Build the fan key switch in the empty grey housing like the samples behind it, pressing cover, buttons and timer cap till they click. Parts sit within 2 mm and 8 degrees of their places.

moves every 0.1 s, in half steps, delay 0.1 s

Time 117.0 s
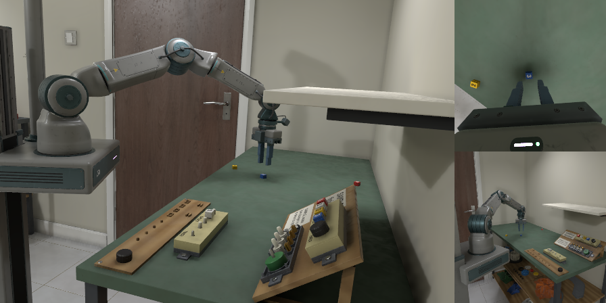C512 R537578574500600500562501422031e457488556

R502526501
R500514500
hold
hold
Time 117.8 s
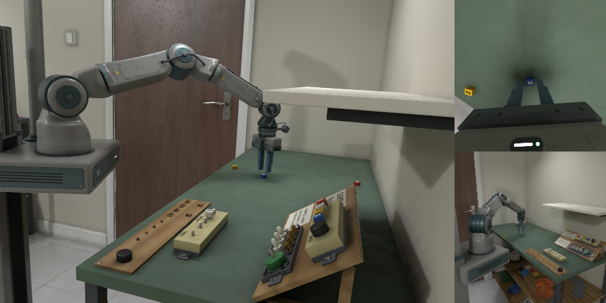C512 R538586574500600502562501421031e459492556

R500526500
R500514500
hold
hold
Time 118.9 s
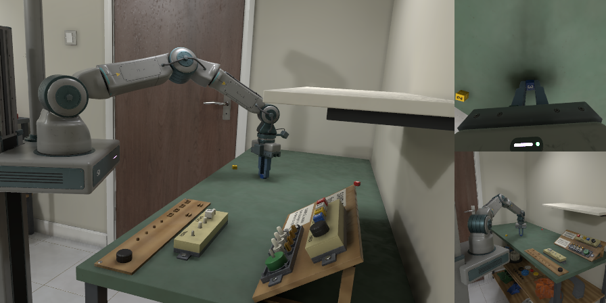C512 R537590574500600501562500421018e459494557

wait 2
R500492500
R500480500e496492503
R500460500e491482504
R500442500
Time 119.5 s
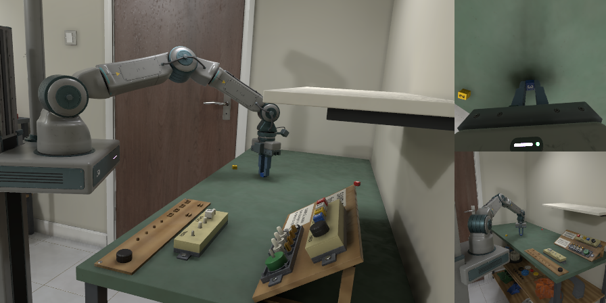C512 R537588574500600501562501421018e459493557

R498438495500498500500
R493454483
R484470460499496502500
R473478430499494502500
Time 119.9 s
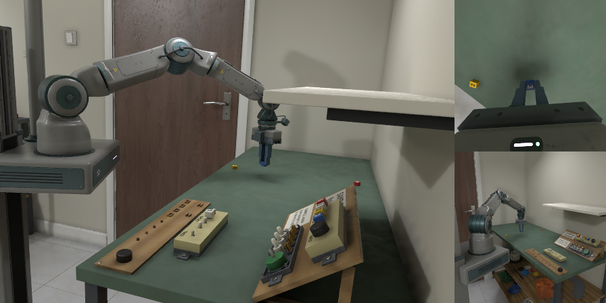C512 R537577572500600501562501422018e456486556

R464482403500490500500
R458486389500488500500
R456490383500488500500e485438459
R456492383500486500500e489446456
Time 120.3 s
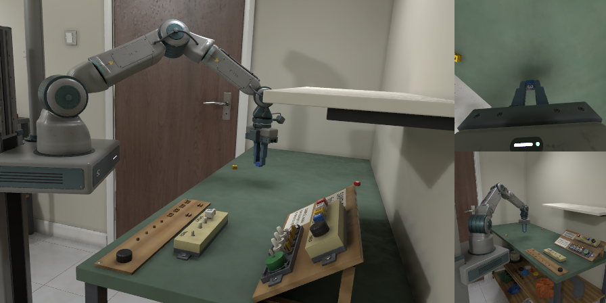C512 R529574550500600501569500427018e453470548

R457494382500484500500e490450450
R457494382499484502500
R457496382499484502500
R456496383500484500500
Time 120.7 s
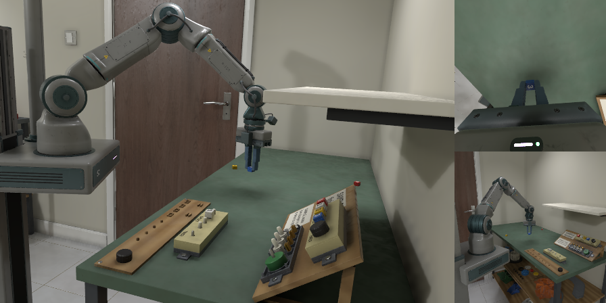C512 R521573526500600501576500435018e451461537

R456498383500484500500
R456498383500482500500e495472439
R456500383500482500500
R455500385500482500500
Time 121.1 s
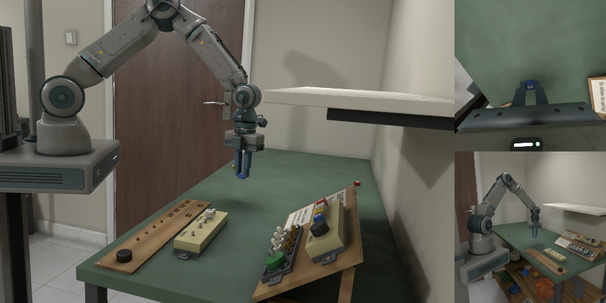C512 R514572505501600501583500444018e450456527

R456500383499484502500
R456500383499484502500
R456502383498484499500
R456502383498484499500e496494433
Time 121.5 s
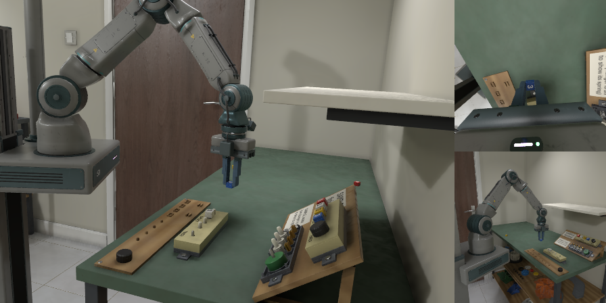C512 R504573478501600501589500455018e449451509

R456504383500486500500e498498434
R456506383500486500500e500504430
R457508386500486500500
R460508390498488499500
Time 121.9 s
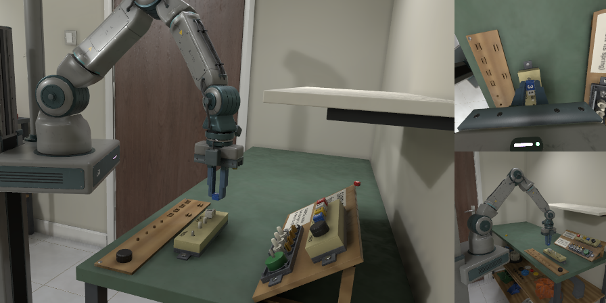C512 R497573457501600501593499463018e449451498

R465512406500490500500
R472514427500494500500
R482516452500496500500
R493520478
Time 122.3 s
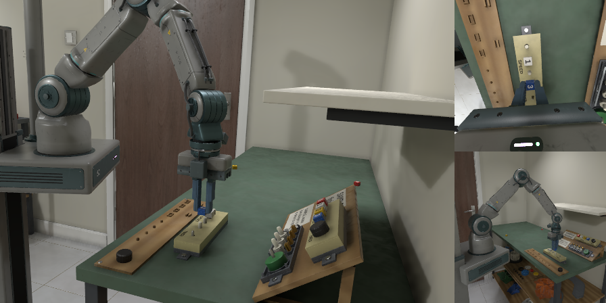C512 R490576439501600501595499469018e449453485

R498518495
hold
hold
hold
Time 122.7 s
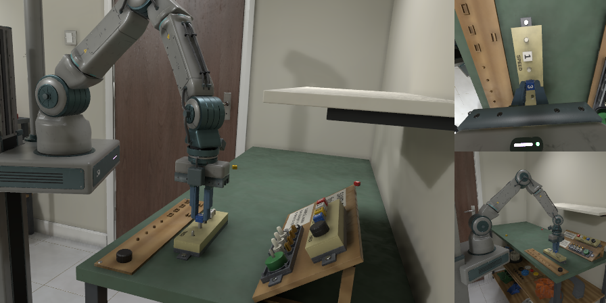C512 R490579438501600501595499470018e450455482

R500502500
R500504500
R500508500
R500510500
R500510500
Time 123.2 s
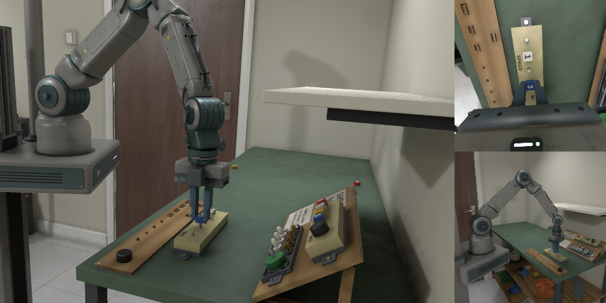C512 R490580438501600501595499469018e450456482

R498510499
hold
R500502500
hold
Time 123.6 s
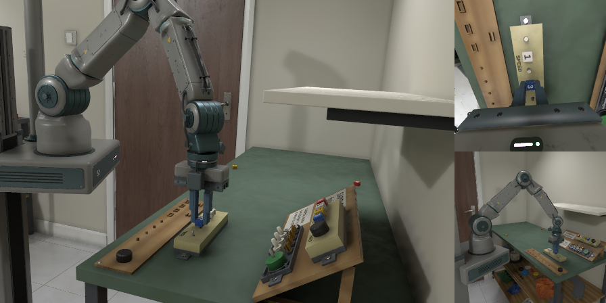C512 R490581438501600501595499469018e450456481

hold
R500508500
R500512500
R500518500
R500520500
R500520500
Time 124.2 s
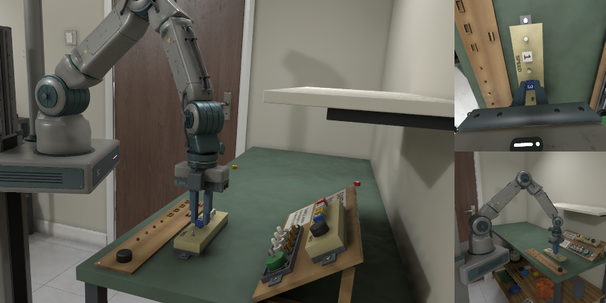C512 R490581438502600501595499469018e451457481

hold
R500512500
R500504500
R500500500
R500496500
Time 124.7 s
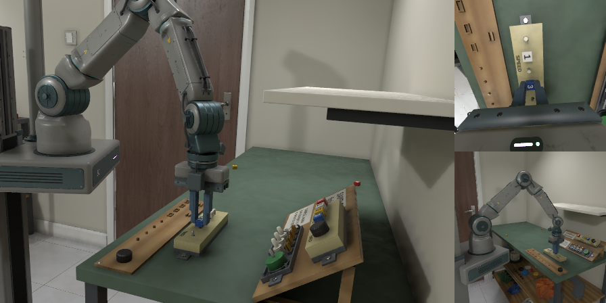C512 R490581438501600501595499469018e450457481

hold
hold
R500500500
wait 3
R500500500500500500513
hold
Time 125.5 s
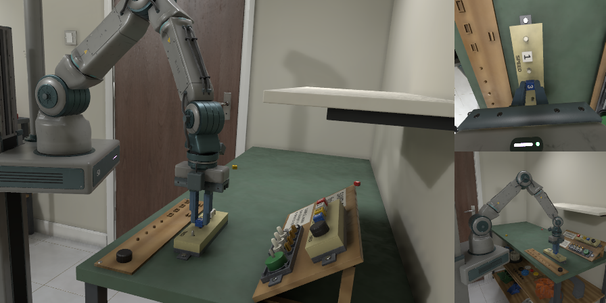C512 R490581438501600501595499469018e450457481

hold
hold
R500494500
R500482500
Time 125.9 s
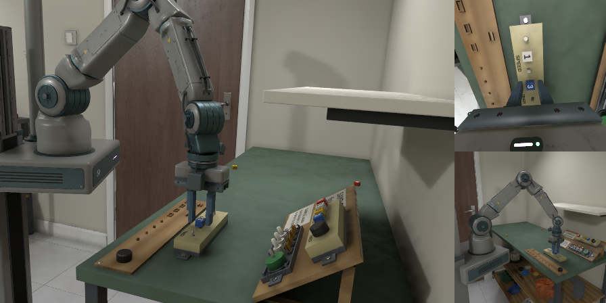C512 R490581438501600501595499469031e450457481

R500472509500502500500
R504474531500504500500
R507482560500508500500
R513486592500512500500
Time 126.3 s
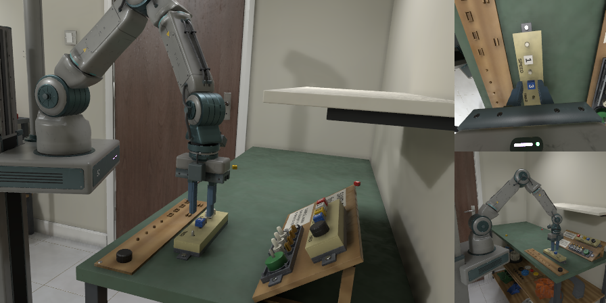C512 R490577441501600501595499468031e449454484

R517488612500516500500
R519490622500518500500e496484583
R519494625500520500500
R519496625500522500500
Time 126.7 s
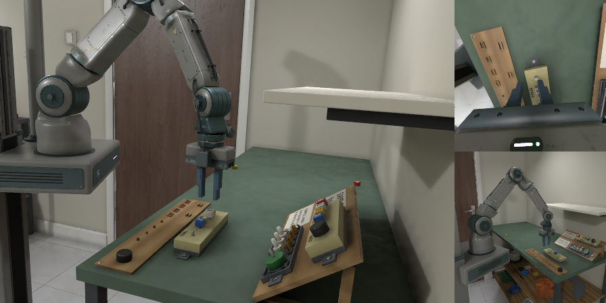C512 R493574464501600501590499457031e447449497

R518496624500524500500
R518496624502524501500
R518498624502524501500
R519498625500526500500e491506583
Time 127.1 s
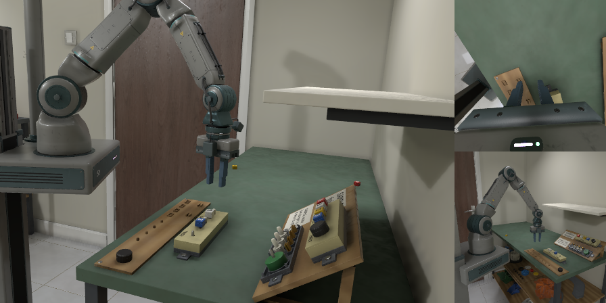C512 R497574489501600501582500443031e445448513

R518498624500526500500e488510586
R519498625500526500500
R519500622500528500500
R520500623500528500500
